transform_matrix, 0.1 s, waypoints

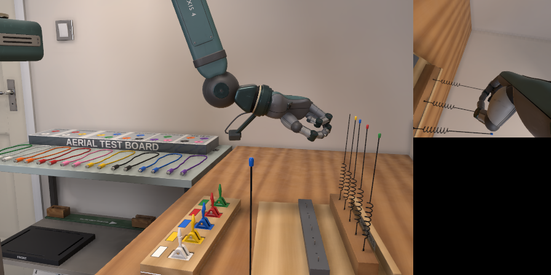R 310 -657 187, -21 -82 -53, 89 -39 24, 0, tips 18 38 106, 19 52 108, 6 44 71. Base. Camera -522 -756 342, 90 40 -19, 40 -92 -1
matrix: 0.407 0.889 -0.210 0.310 0.422 -0.387 -0.820 -0.657 -0.810 0.245 -0.532 0.187; gripper: 0.000; thumb: 0.018 0.038 0.106; index: 0.019 0.052 0.108; middle: 0.006 0.044 0.071
base: 0.000 0.000 0.000

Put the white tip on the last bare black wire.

matrix: 0.200 0.959 -0.200 0.333 0.182 -0.237 -0.954 -0.661 -0.963 0.154 -0.222 0.225; thumb: 0.018 0.039 0.105; index: 0.019 0.052 0.107; middle: 0.006 0.044 0.072
base: 0.001 0.000 0.000
